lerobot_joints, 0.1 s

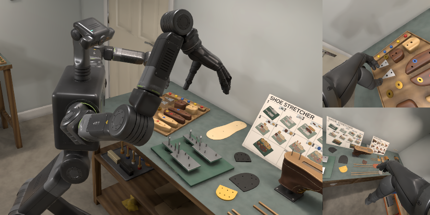R joints 129 48 -64 82 -94 115 -147, 421 -304 580, 0 0 -100, 100 0 0, 96, tips 15 -12 123, 21 106 124, 4 106 125, -13 107 122, -28 104 102. L joints 94 100 -101 99 59 -57 54, 367 637 134, 0 0 -100, -71 -70 1, 33, tips 15 -23 125, 24 -71 126, 7 -71 125, -10 -40 66, -21 -39 60. Torso joints 301. Base. Camera 212 -1266 1022, 7 88 -47, 100 -5 6
{"right_j1.pos": 128.8, "right_j2.pos": 47.7, "right_j3.pos": -64.3, "right_j4.pos": 81.6, "right_j5.pos": -94.1, "right_j6.pos": 115.4, "right_j7.pos": -147.1, "right_grip.pos": 100, "right_thumb_x.pos": 15.0, "right_thumb_y.pos": -12.0, "right_thumb_z.pos": 123.1, "right_index_x.pos": 21.1, "right_index_y.pos": 105.6, "right_index_z.pos": 124.2, "right_middle_x.pos": 4.0, "right_middle_y.pos": 106.3, "right_middle_z.pos": 125.3, "right_ring_x.pos": -12.5, "right_ring_y.pos": 106.7, "right_ring_z.pos": 121.6, "right_little_x.pos": -28.1, "right_little_y.pos": 104.4, "right_little_z.pos": 102.2, "left_j1.pos": 94.4, "left_j2.pos": 99.7, "left_j3.pos": -100.8, "left_j4.pos": 98.5, "left_j5.pos": 59.0, "left_j6.pos": -57.0, "left_j7.pos": 54.3, "left_grip.pos": 35, "left_thumb_x.pos": 14.9, "left_thumb_y.pos": -22.6, "left_thumb_z.pos": 124.6, "left_index_x.pos": 23.6, "left_index_y.pos": -70.9, "left_index_z.pos": 125.7, "left_middle_x.pos": 6.8, "left_middle_y.pos": -71.1, "left_middle_z.pos": 125.1, "left_ring_x.pos": -9.9, "left_ring_y.pos": -40.2, "left_ring_z.pos": 66.3, "left_little_x.pos": -21.3, "left_little_y.pos": -39.2, "left_little_z.pos": 59.7, "t1.pos": 300.6, "forward.pos": 0.0, "left.pos": 0.0, "turn_left.pos": 0.0}

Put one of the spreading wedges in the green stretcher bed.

{"right_j1.pos": 128.8, "right_j2.pos": 47.7, "right_j3.pos": -64.3, "right_j4.pos": 81.6, "right_j5.pos": -94.1, "right_j6.pos": 115.4, "right_j7.pos": -147.1, "right_grip.pos": 100, "right_thumb_x.pos": 14.9, "right_thumb_y.pos": -12.0, "right_thumb_z.pos": 123.1, "right_index_x.pos": 21.1, "right_index_y.pos": 105.6, "right_index_z.pos": 124.3, "right_middle_x.pos": 3.9, "right_middle_y.pos": 106.3, "right_middle_z.pos": 125.3, "right_ring_x.pos": -12.6, "right_ring_y.pos": 106.7, "right_ring_z.pos": 121.6, "right_little_x.pos": -28.2, "right_little_y.pos": 104.3, "right_little_z.pos": 102.2, "left_j1.pos": 90.2, "left_j2.pos": 98.2, "left_j3.pos": -105.4, "left_j4.pos": 94.9, "left_j5.pos": 55.9, "left_j6.pos": -49.1, "left_j7.pos": 59.3, "left_grip.pos": 35, "left_thumb_x.pos": 15.3, "left_thumb_y.pos": -23.0, "left_thumb_z.pos": 124.4, "left_index_x.pos": 23.7, "left_index_y.pos": -71.9, "left_index_z.pos": 125.4, "left_middle_x.pos": 6.8, "left_middle_y.pos": -71.3, "left_middle_z.pos": 125.2, "left_ring_x.pos": -9.9, "left_ring_y.pos": -40.2, "left_ring_z.pos": 66.4, "left_little_x.pos": -20.6, "left_little_y.pos": -38.7, "left_little_z.pos": 59.8, "t1.pos": 300.6, "forward.pos": 0.0, "left.pos": 0.0, "turn_left.pos": 0.0}
